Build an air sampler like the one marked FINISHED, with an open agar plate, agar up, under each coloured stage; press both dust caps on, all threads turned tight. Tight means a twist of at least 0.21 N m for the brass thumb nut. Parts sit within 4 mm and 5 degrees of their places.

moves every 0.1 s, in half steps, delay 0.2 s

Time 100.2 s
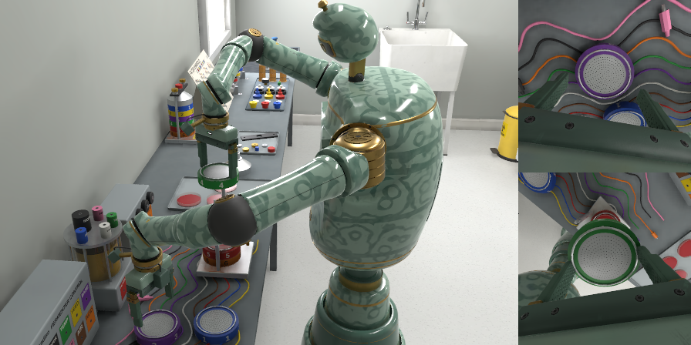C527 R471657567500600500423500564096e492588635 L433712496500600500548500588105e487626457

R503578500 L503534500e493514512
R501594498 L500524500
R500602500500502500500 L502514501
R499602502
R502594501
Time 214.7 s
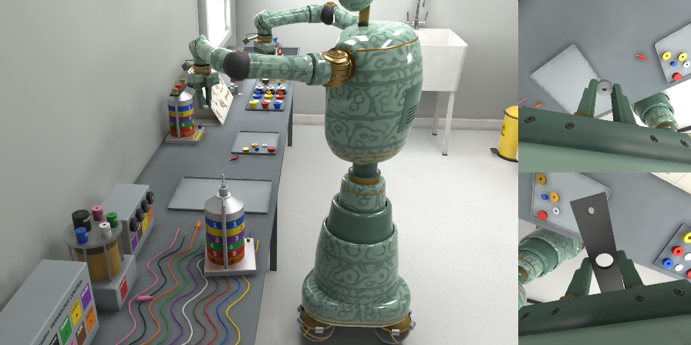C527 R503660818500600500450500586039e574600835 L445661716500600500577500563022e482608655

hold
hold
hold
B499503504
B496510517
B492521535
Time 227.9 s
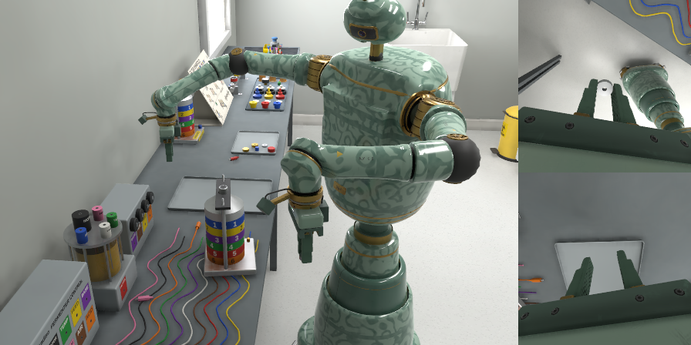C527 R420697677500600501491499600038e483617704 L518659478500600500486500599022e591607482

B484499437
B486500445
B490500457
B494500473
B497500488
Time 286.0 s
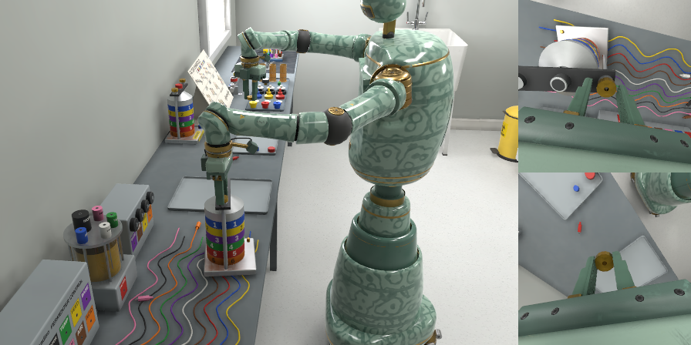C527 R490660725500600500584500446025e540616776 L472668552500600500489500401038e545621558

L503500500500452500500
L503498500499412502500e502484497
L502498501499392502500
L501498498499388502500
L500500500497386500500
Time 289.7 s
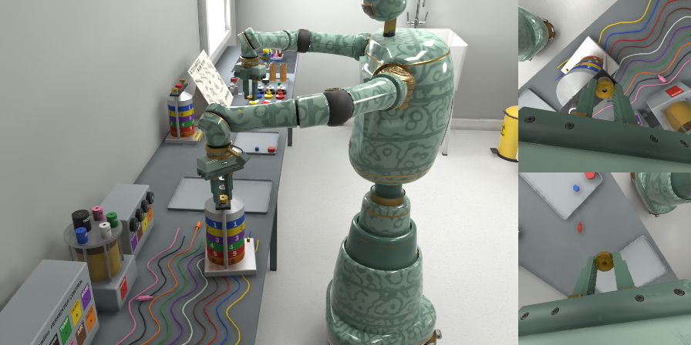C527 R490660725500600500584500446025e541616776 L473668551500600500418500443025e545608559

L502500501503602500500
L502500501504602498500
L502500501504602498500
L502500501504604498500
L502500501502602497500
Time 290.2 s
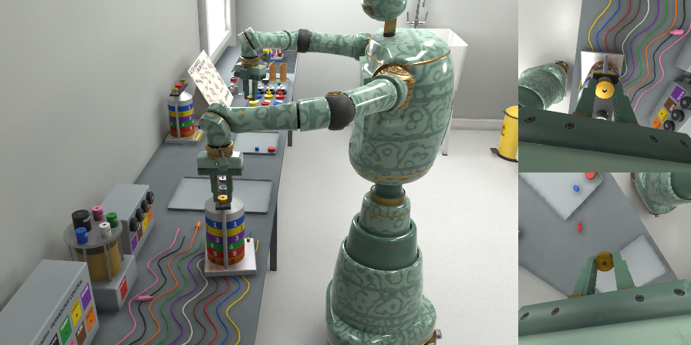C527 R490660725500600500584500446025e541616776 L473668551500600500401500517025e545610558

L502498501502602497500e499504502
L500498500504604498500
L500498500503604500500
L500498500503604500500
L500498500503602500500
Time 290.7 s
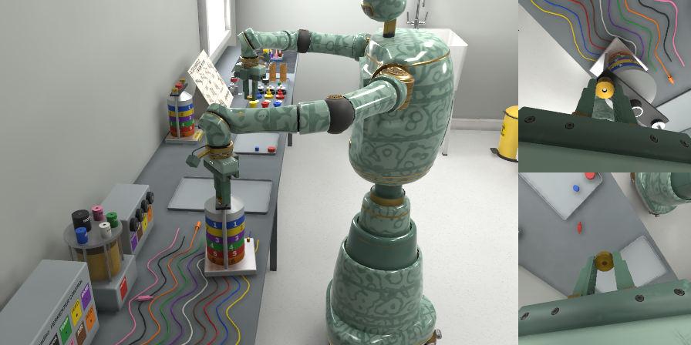C527 R490660725500600500584500446025e541616776 L473668551500600500456500590025e545612558

L499498502503602500500e497504500
L499498502503604500500
L499498502504604498500
L499498502504604498500
L499498502504602498500
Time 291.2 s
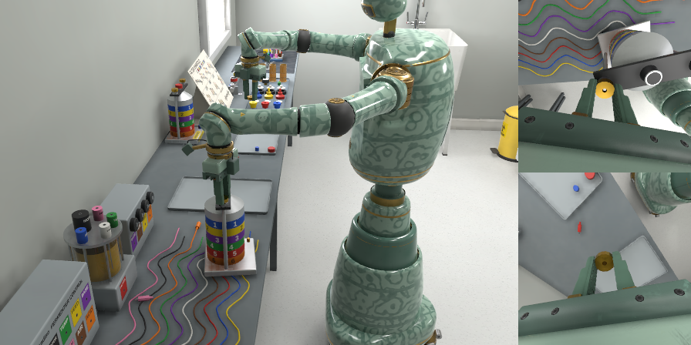C527 R490660725500600500584500446025e541616776 L473668551500600500548500588025e546614557

L499498502503596500500e499500502
L499498502501560498500
L499498502501522498500
hold
hold
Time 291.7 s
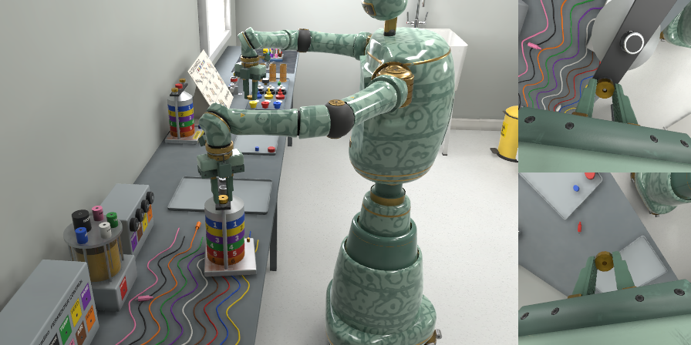C527 R490660725500600500584500446025e541616775 L473668551500600500594500533025e545616558

L500498503501534498500
L500498503503568500500
L500498503503582500500
L500498503501576498500
L500498500501550498500
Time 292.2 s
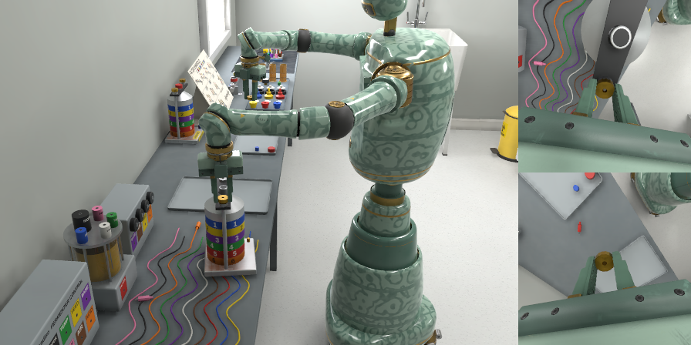C527 R490660725500600500584500446025e541616775 L473669551500600500600500503025e545616558

hold
L500498500
hold
L500498500500508500500
L502498501500534500500
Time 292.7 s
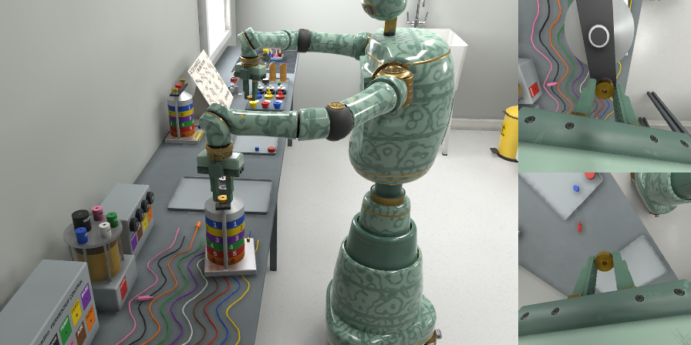C527 R490660725500600500584500446025e541616776 L473668551500600500597500474027e545617558

L502498501500562500500
L502498501501578498500
L502498501501576498500
L502498501501548498500
hold
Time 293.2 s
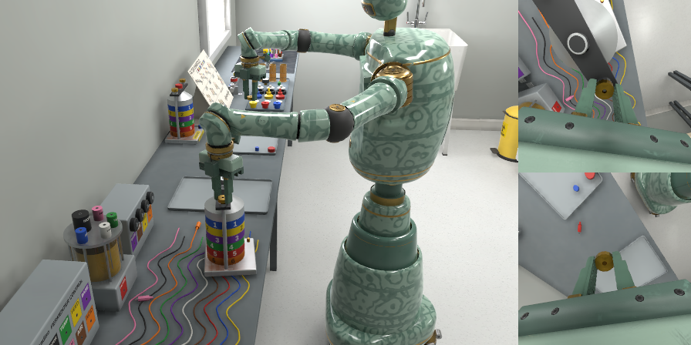C527 R490660725500600500584500446025e541616775 L473668551500600500575500434025e545618558

hold
hold
L502500501500502500516
hold
hold
L500498500
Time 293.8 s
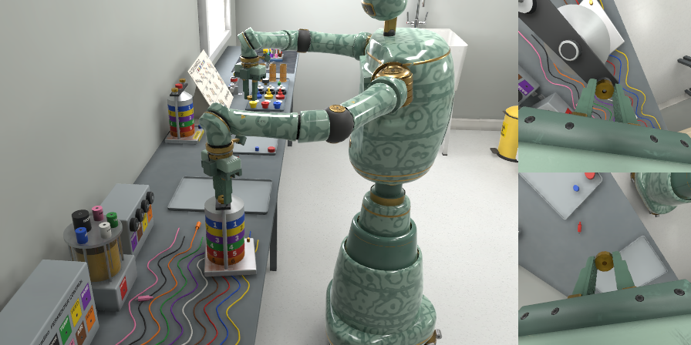C527 R490660725500600500584500446025e541616775 L473668551500600500566500425030e545619558

L500492500
L502480501
L503468510500500500504
L504462525
L505466541499492502500
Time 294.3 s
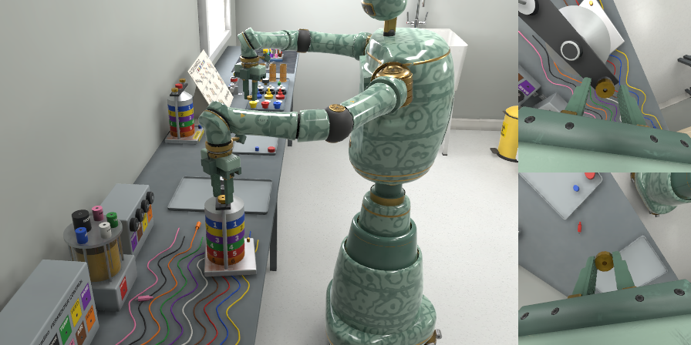C527 R490660725500600500584500446025e541616775 L473667552500600500566500424042e545618558

L507480552499478502500e508482493
L509492569500468500500e505486496
L511498590500466500500
L513498604500464500500
L514500609500462500500
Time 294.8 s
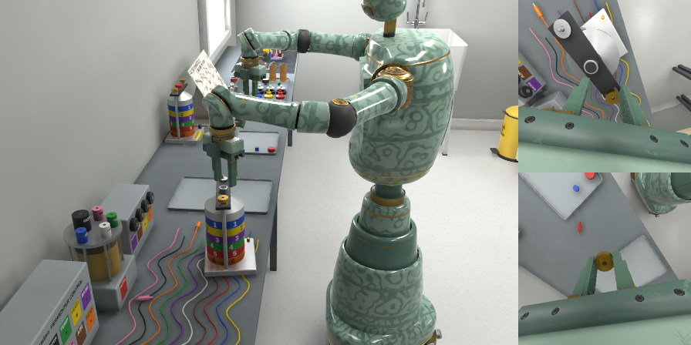C527 R490660725500600501584500446025e541616776 L474660564500600500575500434046e546615557

L512500608500464500500
L512502608500464500500
L514506607500464500500
L514512607502464501500
L512520605502462501500
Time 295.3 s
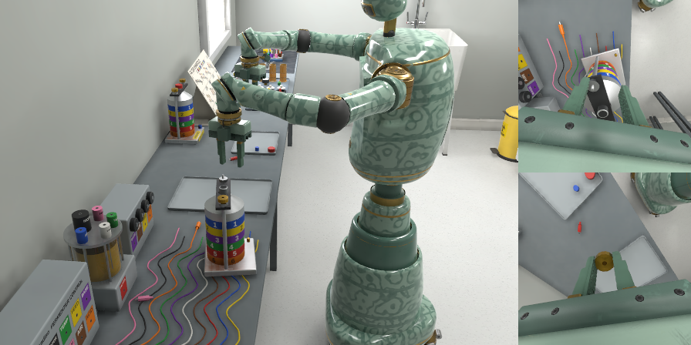C527 R490660725500600501584500446025e541616776 L477660592500600499593500463046e542613560

L512530603500460500500
L512540598499460502500
L512548595500462503500
L511552593502462501500
L513554591502462501500e464510556
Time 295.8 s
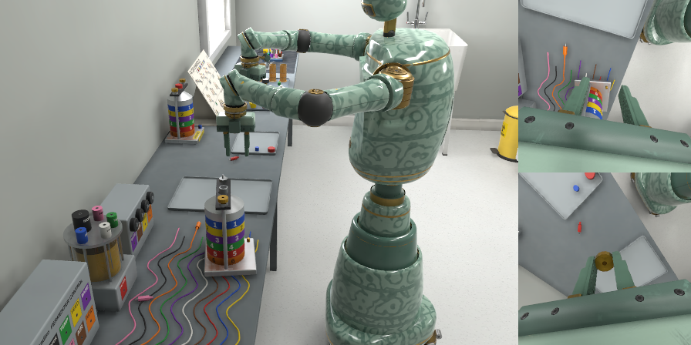C527 R490660725500600501584500446025e541616776 L480667620500600499600500497046e533613570

L511554593500464503500
L510552591500464503500
L510554591500464500500
L510554591502464501500
L511552587500464503500
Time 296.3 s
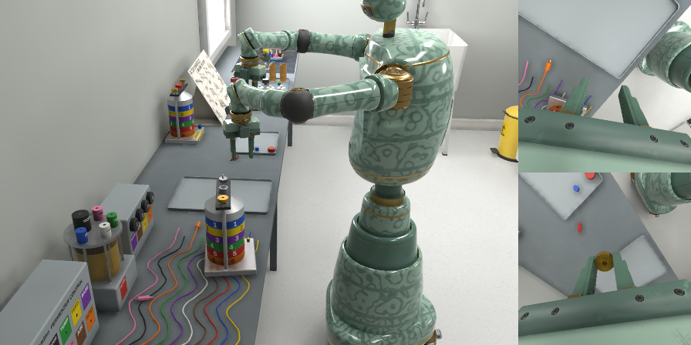C527 R490660725500600501584500446025e541616776 L483682645500600500595500531046e523616586

L510548582500468503500
L509538566502474501500
L505526544502482501500
L503512522502490501500
hold
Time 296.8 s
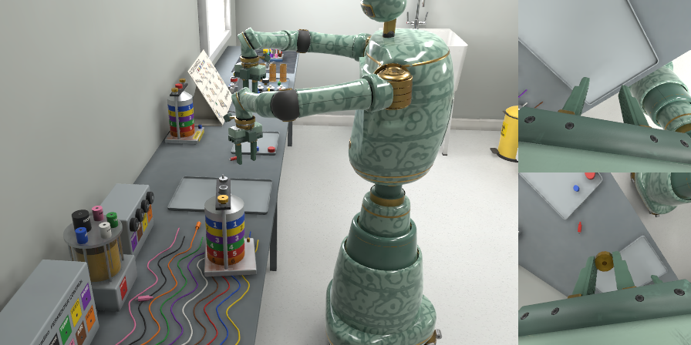C527 R490660725500600500584500446025e541616776 L485695668500600500581500558046e518623605

hold
hold
hold
hold
B500499494
B500498482
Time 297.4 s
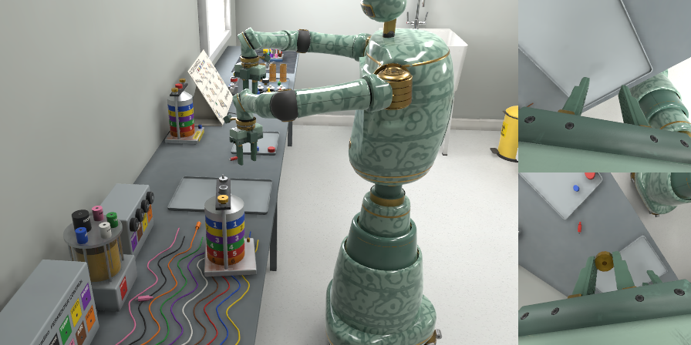C527 R490660725500600500584500446025e541616776 L485697671500600501578500562046e518624608

B501497469
B501496456
B501495446
B501494438
B502493431
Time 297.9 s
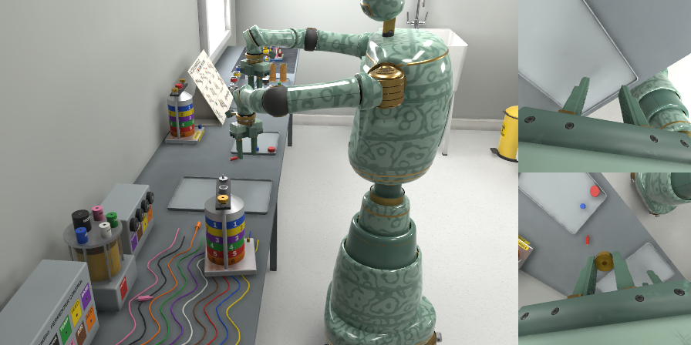C527 R495660740500600501578500438025e549616783 L485697686500600501585499553046e512624617

B502492425
B501492423
B501492423
B501493426
B502493430
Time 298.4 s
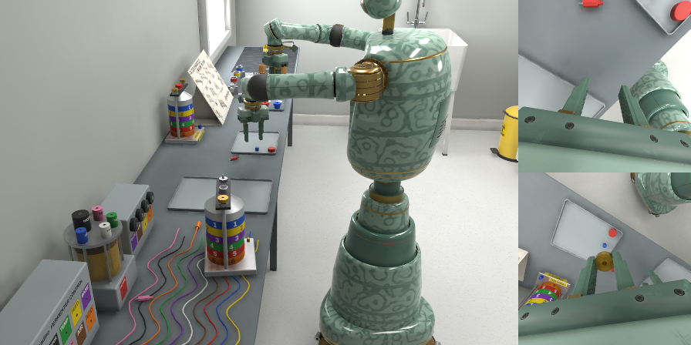C527 R516660774500600500559500419025e579616800 L492697724500600500596500529046e500624650

B502494436
L500500500 B501495446
B500496457
B501496468
B501498481
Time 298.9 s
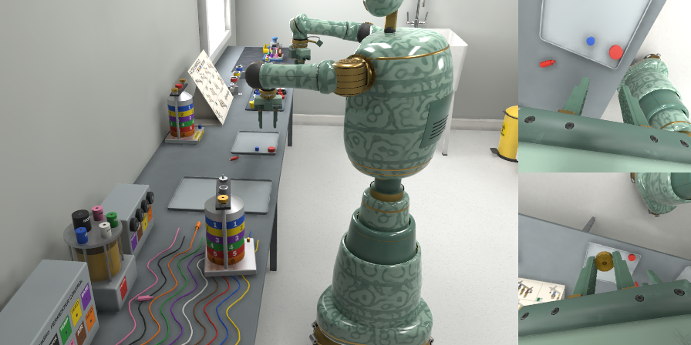C527 R542660797500600500538500408025e610616809 L507697755500600500600500506046e497624683

hold
L498500499500500500500
hold
hold
hold
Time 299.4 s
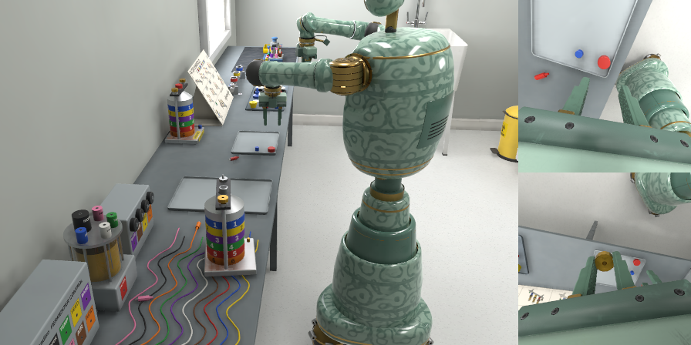C527 R547660801500600500534500406025e618616810 L510697761500600500600500501046e498624691

hold
hold
L500514500500500500496
L500532503
L499556504
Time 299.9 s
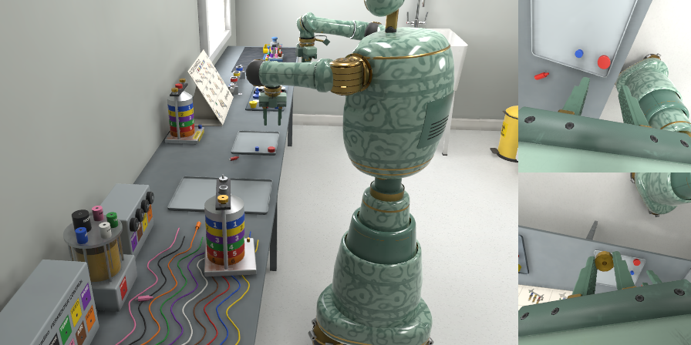C527 R547660801500600500534500406025e618616810 L511697761500600500600500501044e498624691

L498570506
L499562504
L499542502
L499520502
hold
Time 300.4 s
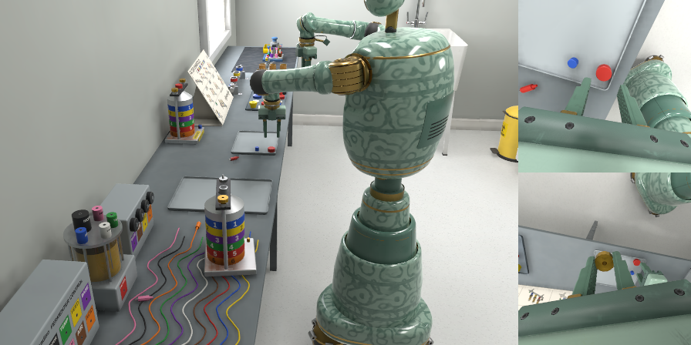C527 R547660801500600500534500406025e618616810 L510712762500600500600500501042e501633694

hold
hold
L501512498
L501528498
L501540498500498500500
L501542498
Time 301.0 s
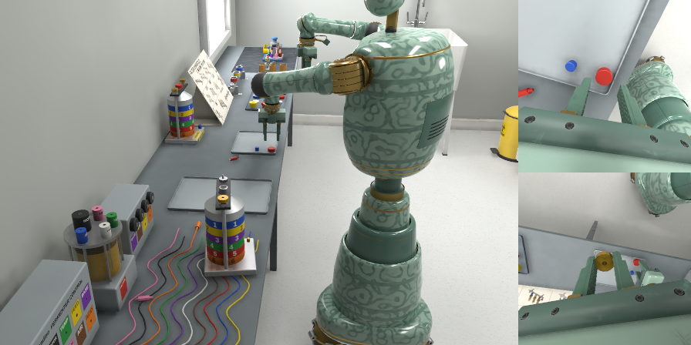C527 R547660801500600500534500406025e618616810 L510716762500600500600500501042e502635694

L500534500
L501524498
L501512498
hold
hold
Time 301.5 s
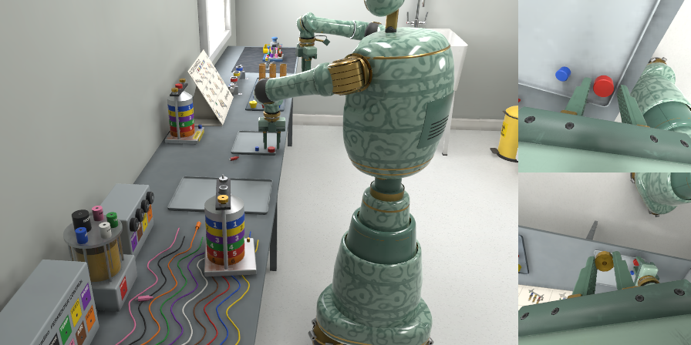C527 R547660801500600500534500406025e618616810 L510725762500600500600500502042e505641695

L500498500500500500460
L500498500500500500460
L500498500500500500462
hold
hold
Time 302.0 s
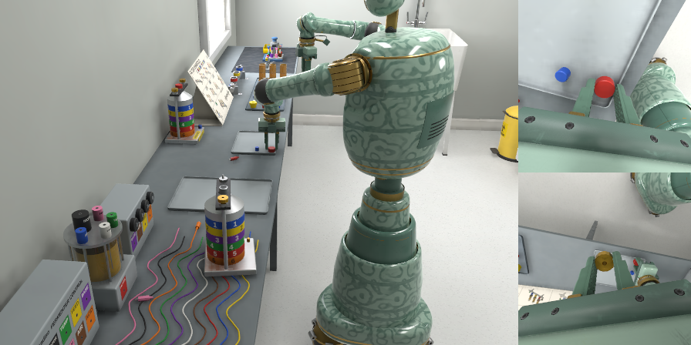C527 R547660801500600500534500406025e618616810 L510725762500600500600500502030e505642695

L501500498
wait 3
L500488500
L500472500
L497446498
L493424492500502500500
L487408488e470438480
L480400483500502500500
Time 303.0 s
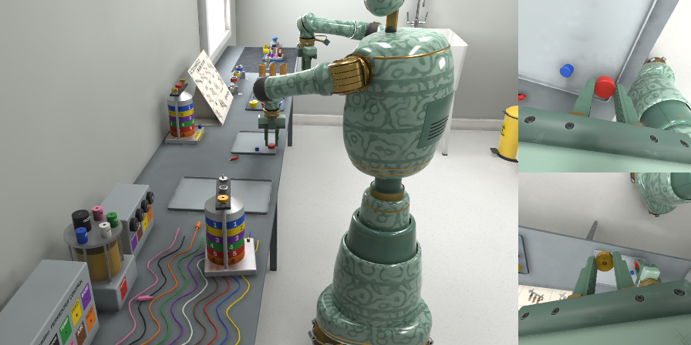C527 R547660801500600500534500406025e618616810 L509719762500600500600500502030e503638694

L474398481498504499500
L469398478498504499500
L466400475497504500500
L466400475497504500500
L467398478498504499500
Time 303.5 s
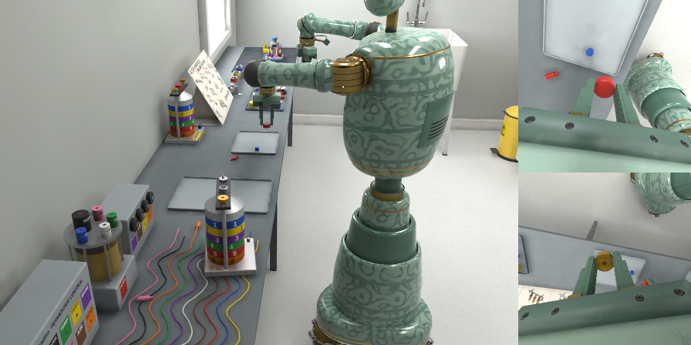C527 R547660801500600500534500406025e618616810 L504693758500600501600500499030e495622687

L469400478498504499500
L469406478500504500500
L473418480
L481442486500502500500
L489464492
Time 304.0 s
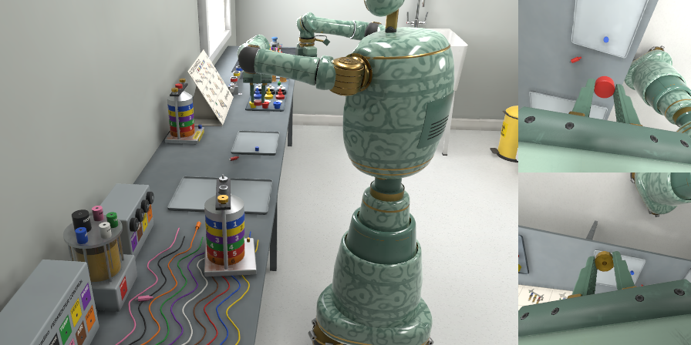C527 R547660801500600500534500406025e618616810 L495667751500600501600500495030e492608679

L495482496
hold
hold
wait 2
B499502504
B496508516
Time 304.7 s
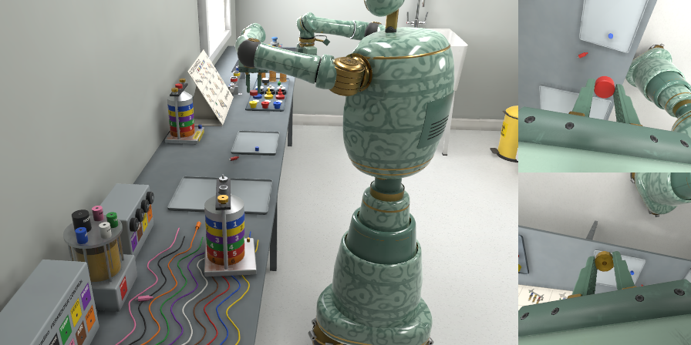C527 R547660801500600500534500406025e618616810 L492658749500600501600500494030e492603676

B491517533
B486525548
B482530560
B481533566
B480534567
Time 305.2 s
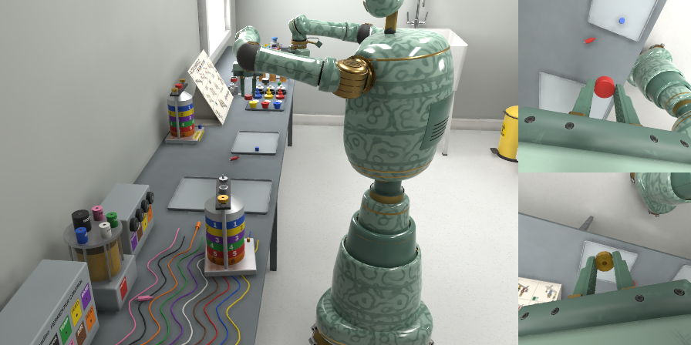C527 R536660788500600500542500409025e606616803 L485658732500600500600500503030e491603658

B482531562
B484527554
B488521541
B493513525
B498506512
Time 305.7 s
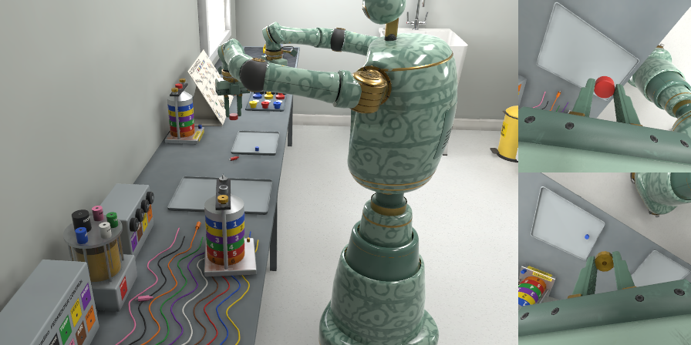C527 R510660746500600501562500421025e575616778 L474658680500600501597500526030e497603611

B499507514
B498516528
L499500492500500500500 B496526545
B494533558
B493537566
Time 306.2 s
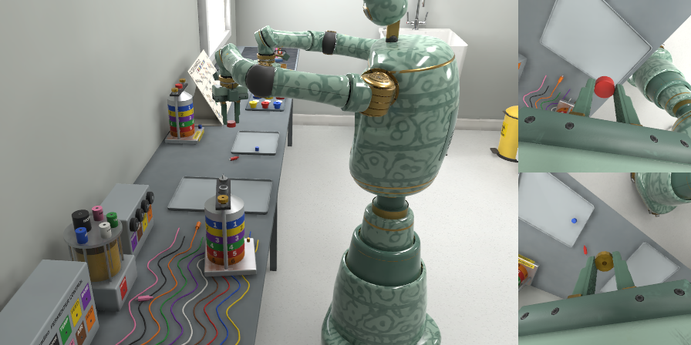C527 R503661733500600499568500427025e565616767 L473658664500600500594500534030e501603595

B493538567
B494536564
B495531555
B496524543
B497516527
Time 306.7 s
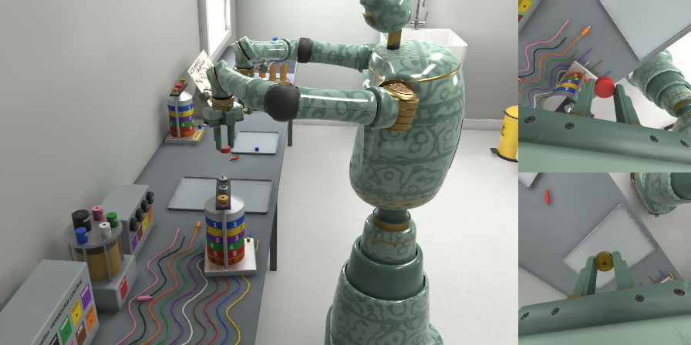C527 R485660685500600501583500445025e537616734 L472658610500600500584500555030e515603551

L502496507 B499507512
B502506513
B504513526
B505523543
B506530556
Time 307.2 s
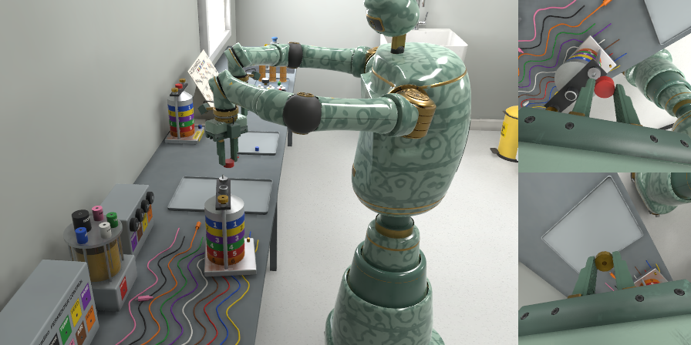C527 R481660665500600500588500453025e527616718 L475658589500600500578500563030e524603534

B507534565
B507536568
B507535567
B507531559
B506526549
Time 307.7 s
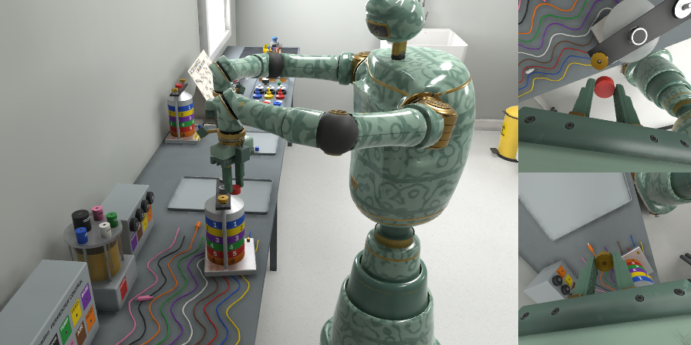C527 R472660621500600501596500473025e507616683 L482658545500600500563500578030e541603503

B504518534
B502509518
hold
hold
hold
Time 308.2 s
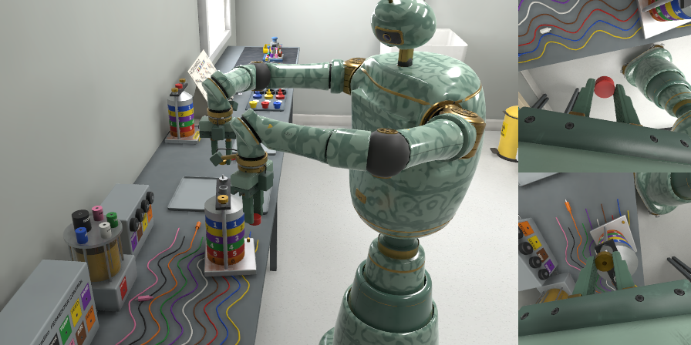C527 R472660587500600501599500488025e496616654 L494658514500600501550500586030e559603482

hold
hold
hold
hold
R502508497
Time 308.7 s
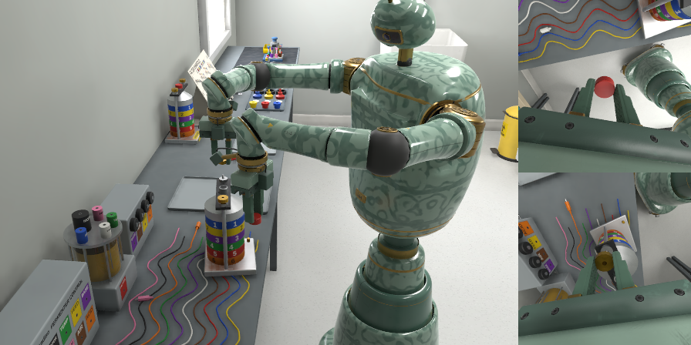C527 R472660587500600501599500488025e496616655 L494658514500600500550500586030e559603482

R502518491
R501526488
R502526491
R501522496
R501518498
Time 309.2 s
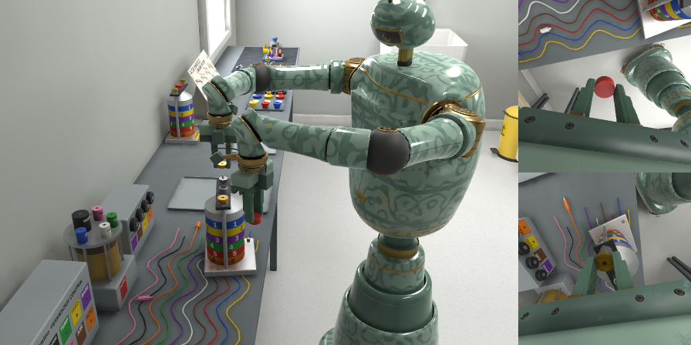C527 R472664586500600501599500488025e496619653 L494658515500600500550500586030e559603482

R501514498
R502510501
R502506501
hold
hold
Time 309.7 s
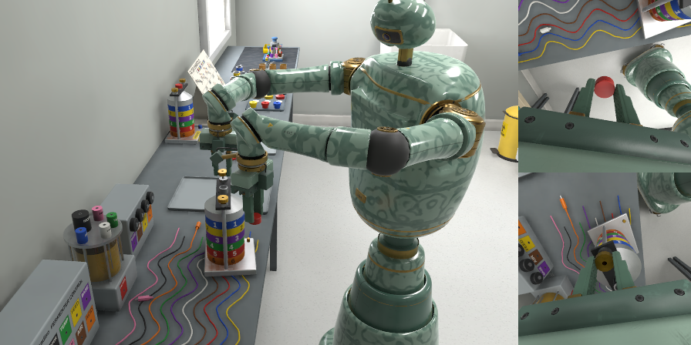C527 R472669585500600500599500488025e496622653 L494658515500600500550500586030e559603482

hold
R502502501
R500506503500508500500
R499504502500544500500
R500502503500582500500
R500502503500600500500
